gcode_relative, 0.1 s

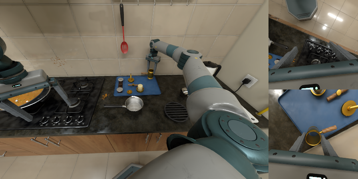R 690 -623 114, 0 -1 -100, 95 32 0, 58. L 505 131 281, 0 0 -100, 0 100 0, 128. Head -33 43. Camera 126 -48 605, 61 -40 -69, -55 -84 0

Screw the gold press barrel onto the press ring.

T1 G91 G1 X-7.4 Y12.0 Z5.0 A-0.1 B-0.1 C-6.4 S48.1
T2 G91 G1 X0.0 Y-0.1 Z0.0
